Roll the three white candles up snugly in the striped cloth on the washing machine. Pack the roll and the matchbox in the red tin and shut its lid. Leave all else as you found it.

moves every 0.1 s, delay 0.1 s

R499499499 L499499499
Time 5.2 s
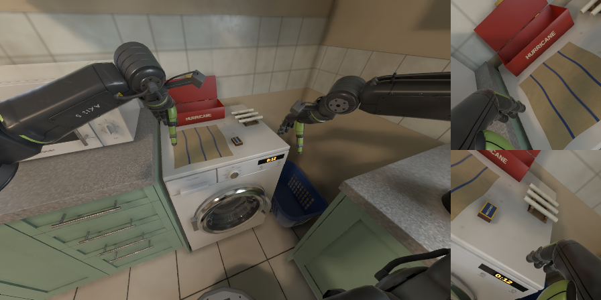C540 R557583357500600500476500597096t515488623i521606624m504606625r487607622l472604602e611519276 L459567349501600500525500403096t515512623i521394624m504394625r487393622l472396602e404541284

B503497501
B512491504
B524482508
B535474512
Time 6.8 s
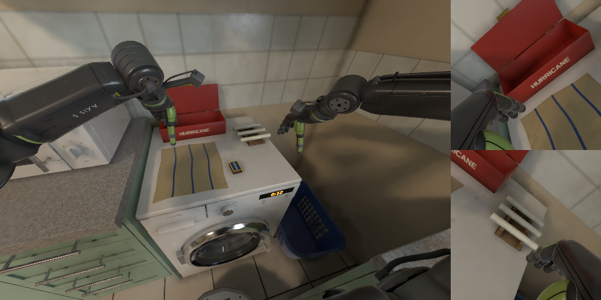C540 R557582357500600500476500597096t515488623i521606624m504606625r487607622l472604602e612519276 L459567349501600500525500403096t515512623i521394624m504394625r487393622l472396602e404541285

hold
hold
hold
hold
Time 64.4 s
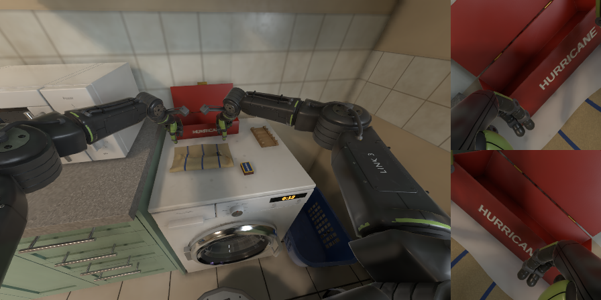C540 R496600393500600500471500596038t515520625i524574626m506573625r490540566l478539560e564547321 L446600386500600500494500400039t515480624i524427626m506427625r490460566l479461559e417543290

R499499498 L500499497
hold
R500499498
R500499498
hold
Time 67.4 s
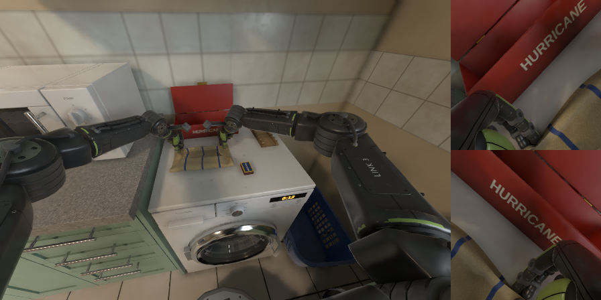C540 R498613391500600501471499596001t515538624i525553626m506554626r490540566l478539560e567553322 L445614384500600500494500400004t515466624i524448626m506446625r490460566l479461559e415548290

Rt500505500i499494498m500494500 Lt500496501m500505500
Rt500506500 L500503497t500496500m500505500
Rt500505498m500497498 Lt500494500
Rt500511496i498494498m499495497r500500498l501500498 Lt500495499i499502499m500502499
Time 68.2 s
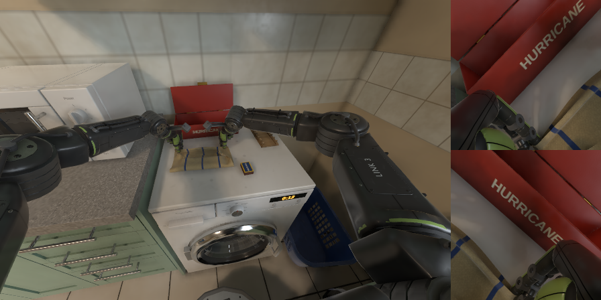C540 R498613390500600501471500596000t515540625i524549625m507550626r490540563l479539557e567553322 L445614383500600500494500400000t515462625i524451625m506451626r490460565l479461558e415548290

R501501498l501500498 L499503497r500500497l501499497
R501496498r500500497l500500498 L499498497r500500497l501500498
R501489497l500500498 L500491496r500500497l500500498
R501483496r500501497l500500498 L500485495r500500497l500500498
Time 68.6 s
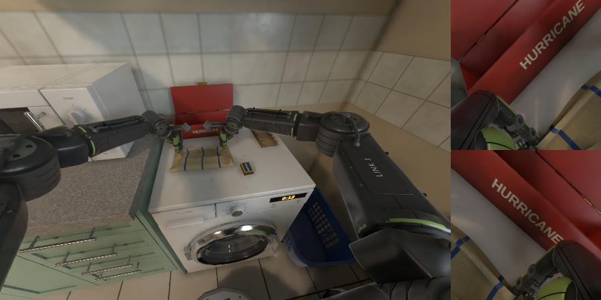C540 R498613389500600500471500596000t515540625i524549625m507550626r490540560l479539554e568552321 L445613383500600500494500400000t516462625i525452625m507451626r490460561l479460555e414547289

R501482495r500501497l500501498 L500481494l500500498
R501482494 L499482493r500499498l500499498
R501484494r500501498l500501499 L500485493
R501490496l500501499 L500490496r500499498l500499499
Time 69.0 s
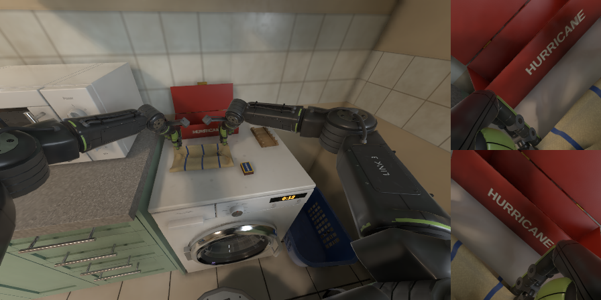C540 R498605388500600500471500596000t515540625i524549625m507550626r490541557l479540552e569549320 L446607381500600500494500400000t516462625i525452625m507451626r490460558l479460552e412542288

R500496498r500501499l500501499 Lr499499499l500499499
Rr500502499l500501499e498497500 L499499499
Lr499499499l500499499
Lr500498499
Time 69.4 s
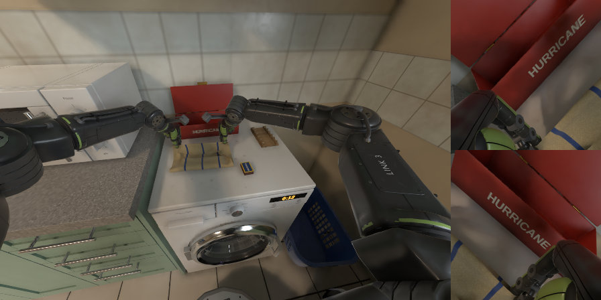C540 R498604387500600500472500596000t515540625i524549625m507550626r490543556l478541551e569548320 L446605380500600500494500400000t516462625i525452625m507451626r490459557l478459551e412542287

hold
R501498495 L500498495
R501494484 L503495484
R501490474 L505491474e488482489
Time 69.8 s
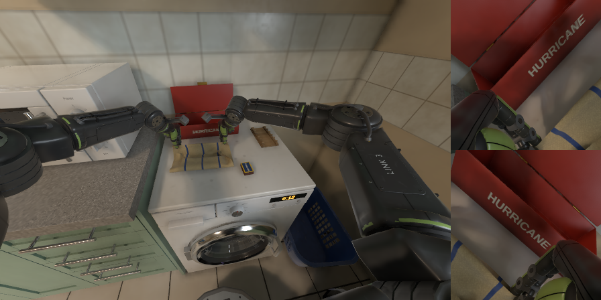C540 R499604386500600500471500596000t515540625i524549625m507550626r490543556l478542550e571547319 L446605379500600500494500400000t516462625i525452625m507451626r490457556l478458551e410540286

R501488469 L506489469e488479487
R502490468 L506490469
R502493469 L505494470
R503498470 L504499470
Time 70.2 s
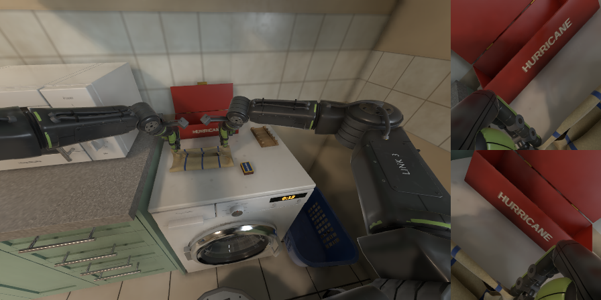C540 R499600373500600501472499596000t515540625i524549625m507550626r490543556l478542550e577544317 L448601367500600500495500400000t516462625i525452625m507451626r490457556l478458551e404531280

R503506471e510498496 L503507471499500500500
R503512473 L503512474
R503513477 L503513477
R502512481 L503511481e496499496
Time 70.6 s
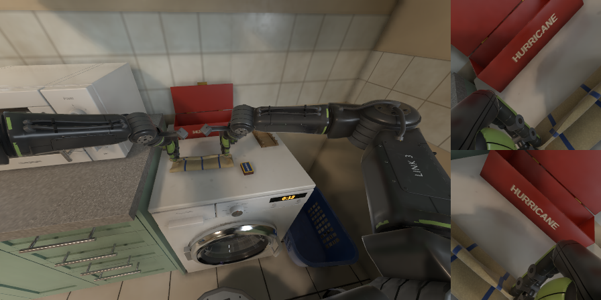C540 R501603361500600500471500596000t515540625i524549625m507550626r490543556l478542550e582545316 L450605356500600500495500400000t516462625i525452625m507451626r490457556l478458551e399530276

R502510483 L502509483e497497496
R502507485 L501506485
R501503491 L501503491
hold
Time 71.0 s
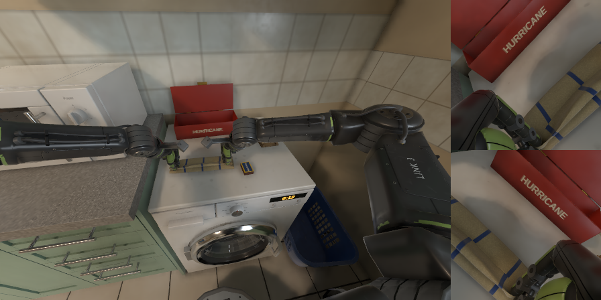C540 R501607355500600500471500596000t515540625i524549625m507550626r490543556l478542550e583546315 L450608349500600500495500400000t516462625i525452625m507451626r490457556l478458551e398529275

hold
hold
hold
hold
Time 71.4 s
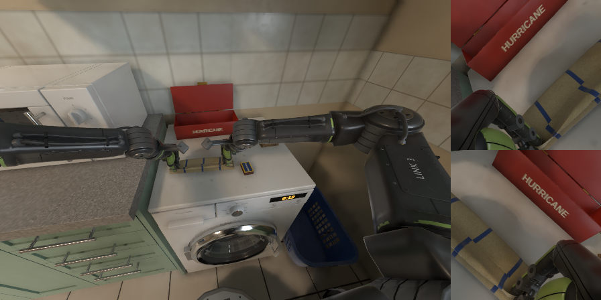C540 R501608355500600500471500596000t515540625i524549625m507550626r490543556l478542550e583546315 L450608349500600500495500400000t516462625i525452625m507451626r490457556l478458551e398529275

hold
R500498500
L499498500
hold
L500499499
hold
R500499497t501511496i498495498m499496497r499499501l500500501 L500499497t500488496i498504499m499504497r500500501l500500501
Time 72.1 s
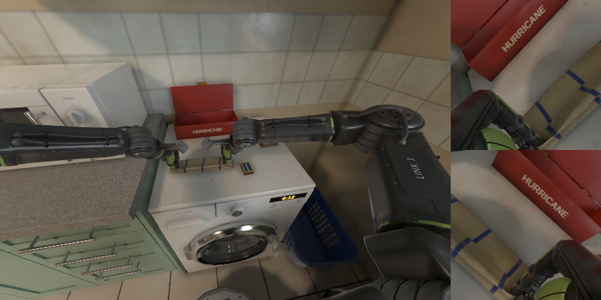C540 R501607355500600500471500596000t515540625i524549625m507550626r490543556l478542550e583546315 L450608349500600500495500400000t516462625i525452625m507451626r490457556l478458551e398529275

R501500494t500499499i500506501m500506499r500497503l501499503 L500499494t500500498i500493501m500493499r500500503l501501504
R501500492t500487500i500516501m500516500r500498508l501498507 L499500492t500511499i500483501m500486498r500502507l501502507
R501500491t500483500i500519500m500516500r500498508l501498505 L499500491t500515500i500479501m500483500r500502508l500502504
R501499492i500516499m500514500 L500500491t500514500m500484500
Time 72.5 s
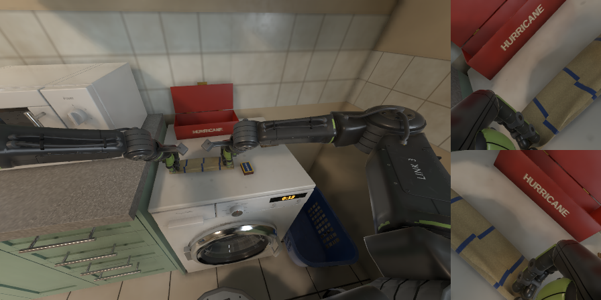C540 R502608353500600500471500596018t515530625i524562626m507563625r490540563l479540556e584546315 L450609347500600500495500400017t515470624i524439627m507439625r490459563l479460557e397529274

R501500492i499508499r500500502l500500502 L500500491i499491499r500501503l500500502
R502501490r500500502l500500502 L500501490t500502500m500496500
R502503488 L500503488i500499499r500500501
R502506487l500500502 L500506487l500500501
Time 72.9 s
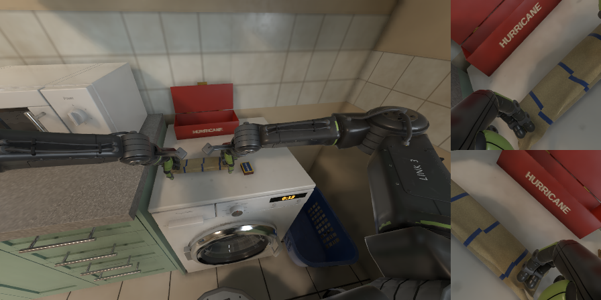C540 R502609349500600500471500596032t515523625i523570625m507570625r490540566l478539558e585547314 L450609343500600500495500400033t515477624i523430625m507430625r490460566l478460558e395529272

R502509487e500502500 L500509487
R502507485e502500499 L501508485
R502503482 L501504482
R502491485 L501490484l501501501e498491493
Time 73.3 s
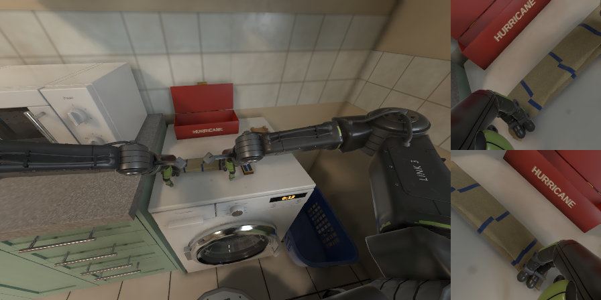C540 R503611342500600500471500596033t515523625i523570625m507570625r490540566l478539560e586547314 L450612336500600500495500400032t515477624i524430625m507430625r490460566l478460559e393530271

R501473492 L501472492
R503462496500499499500 L506466500502500500500
R506460495500497499500 L513470505506499500500
R514461489500494500500 L522485508511497500500
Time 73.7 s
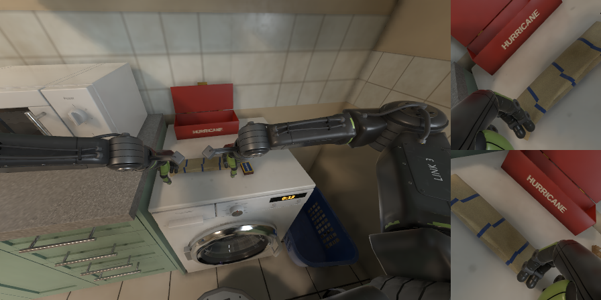C540 R505598340500600500470500595033t515523625i523570625m507570625r490540566l478539560e589541311 L453601336500600504495504400032t515477624i524430625m507430625r490459566l479461560e394524268

R526463481500489500500 L529503511515497500500
R534466476500485500500e543495466 L534514513518497500500e525519531
R536467473500483500500 L535516513519496500500e529522533
R526476479500487500500 L535517513518496500500e532527533
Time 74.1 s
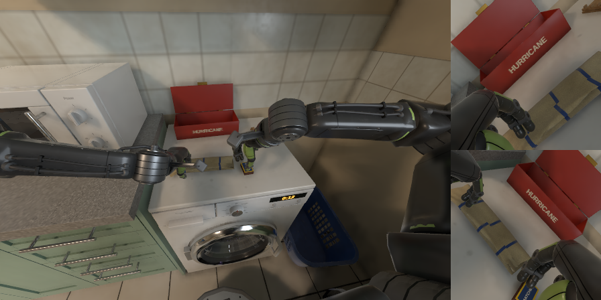C540 R517583331500600500452500588033t515523625i523570625m507570625r490540566l478539560e606539298 L467605343499596529501529404032t515477624i524430625m507430625r490459566l479461560e403530279

R511489490 L534516513518497500500e533535531
L524512510514498499500e523531521
L510505504507499499500e510517509
hold
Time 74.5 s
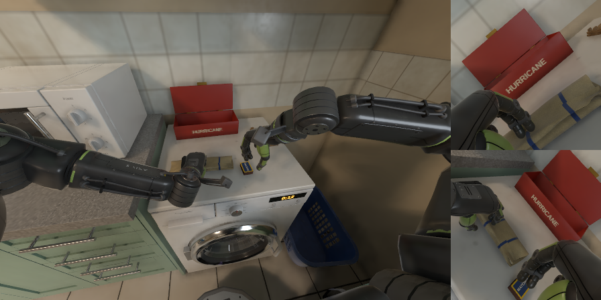C540 R520581328500600500447500585033t515523625i523570625m507570625r490540566l478539560e609540294 L477610347498589546504546411032t515477624i524430625m507430625r490459566l479461560e412541288

hold
hold
hold
hold
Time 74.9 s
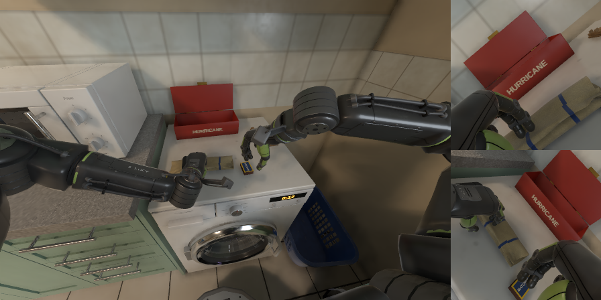C540 R520581328500600500447500585033t515523625i523570625m507570625r490540566l478539560e609540295 L477609347498588547504547412032t515477624i524430625m507430625r490459566l479461560e413541289

hold
R499500499
hold
hold
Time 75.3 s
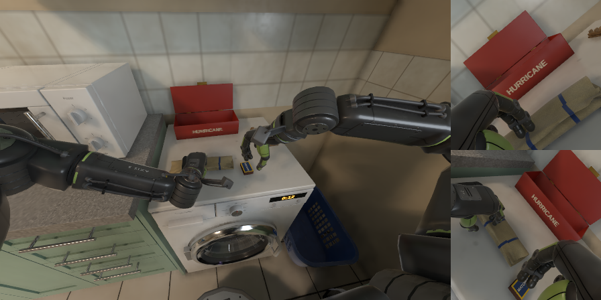C540 R520581328500600500447500585033t515523625i523570625m507570625r490540566l478539560e609540295 L477609347498589546504547412032t515477624i524430625m507430625r490459566l479461560e413541288

hold
Lt506497500i500495501m500499501
Lt530484497i501477500m500488503r500501508l500500502
Lt548464484i502453491m500454500r498488538l499499517
Lt545447468i502440476m499435488r493444553l491475541
Lt517440457m498436475r493401524l482432533
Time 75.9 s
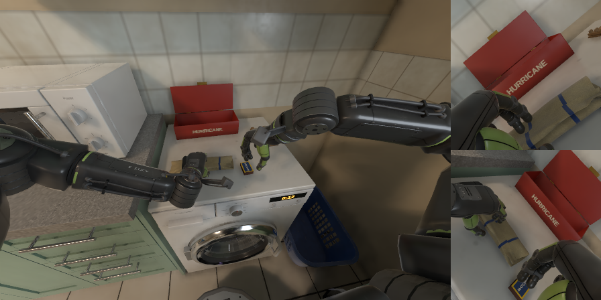C540 R520581328500600500447500585033t515523625i523570625m507570625r490540566l478539560e609540294 L477609347498589546504547412042t556454617i526394622m507399629r489457592l479462571e413541288

Lt489450462m498462477r495411493l480420506
Lt486474480i500491491l488446487
Lt490490493i500494493m499495494r500486488l498478485
Rt500499500i500501500m500501500 L499500499t496498500r500495495l501493493
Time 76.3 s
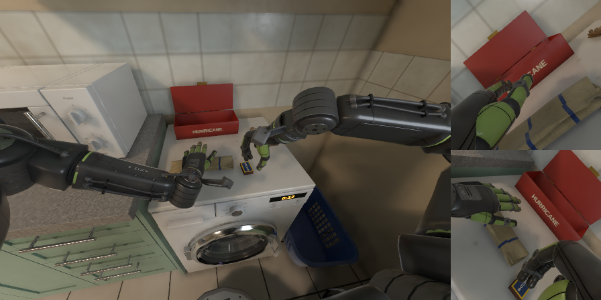C540 R520581328500600500447500585033t515523625i523570625m507570625r490540566l478539560e609540294 L477609347498589546504547412029t558398575i526360600m505348604r483359601l459382590e413541288

Rt500487500i500513500m500513500 L499510500e498514502
Rt500476500i500525500m500524500 L499526501500499500500e498532505
Rt500474500i500526500m500526500 L499535501e499538505
Rm500518500 L499534502e500538503
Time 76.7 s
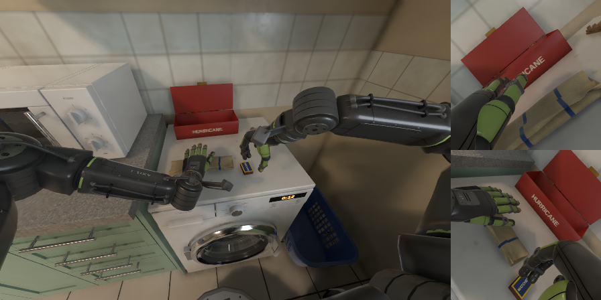C540 R520581329500600500447500585067t515506625i523589626m507588626r490540566l478539560e609540295 L477617348497589546504546411030t556396575i526357596m504347602r483355598l460377585e412552290

Rt500492499 L499527498501500500500t500500499e499533500
Ri500502500 L500518494e500520500
L500510488
L501505481i500500501
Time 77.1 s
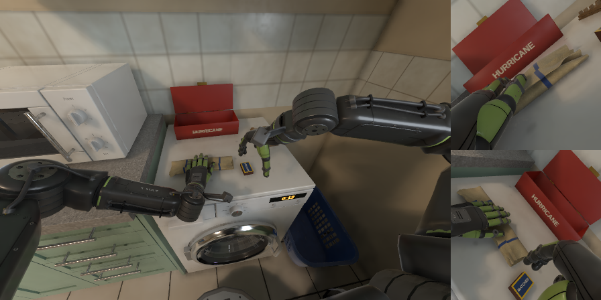C540 R520581328500600500447500585092t515494624i524600625m507601626r490540566l478539560e609540294 L477627347497588548505548412029t555395573i526356595m504347602r483355598l460377585e412561290

L501504478t501501502
L501503479t501501502i501502503
L502502479t500500501r499502503l500502502e503501501
L502501478m500502503l500502502
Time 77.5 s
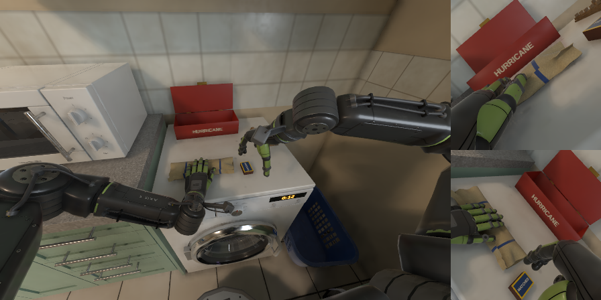C540 R520581329500600500447500585092t515493624i524600625m507601626r490540566l478539560e609540295 L478627339497588548504548413031t556396574i527355595m504345600r483354596l460376584e412563290

L501490482i500503504r499502502
L500474490t501500500
L497460496e491472496
L492456494498500500500i500500499m500500499r500499499l500499500e488464493
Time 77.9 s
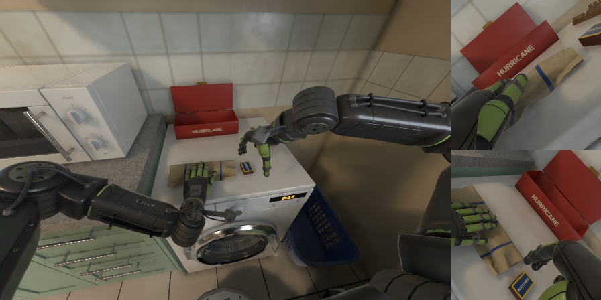C540 R520581329500600500447500585092t515493624i524600625m507601626r490540566l478539560e609540294 L478620333497588547505547412029t557397575i527358598m504347603r482356599l460378586e410557289

R508506504500508500500 L482458487494501500500t499500500i500499498
R521518512500521500500 L470461480490503500500
R524526516500530500500 L463464475488504500500t499500500
R517526514500534499500 L460465473488504501500e453466451
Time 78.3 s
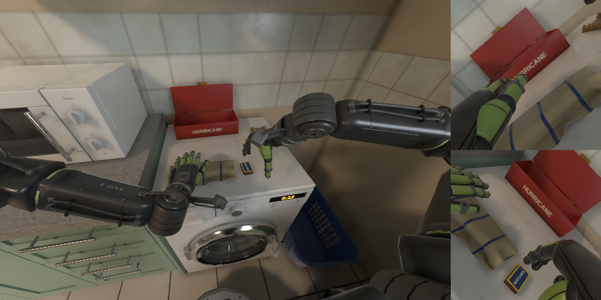C540 R526586332500600500465500594092t515493624i524600625m507601626r490540566l478539560e610543294 L469603327498593538502538407030t556397574i527357597m504347602r482355598l460377585e394542277

R501524509500533499500 L459467473488504501500e458470445
R482520502500529499500 L459467473487504500500e462477440
R479513499501520499500 L459467473487504500500
R489504498501509500500 L459466473488504500500
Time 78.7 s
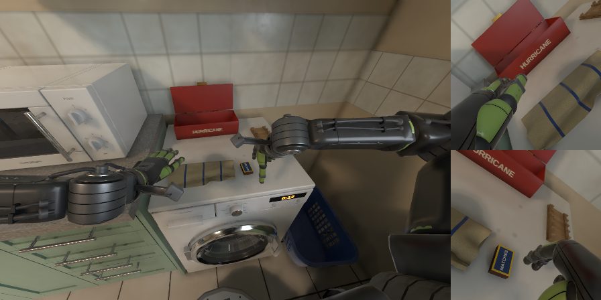C540 R525597335500600499510501600092t515493624i524600626m507601626r490540566l478539560e597541306 L452589315500598520496520402030t556396574i527357597m504347602r482355598l460377586e377533252

R498500498 L461467472487504501500
L462466473487504501500
L472475481490503500500
L486489491
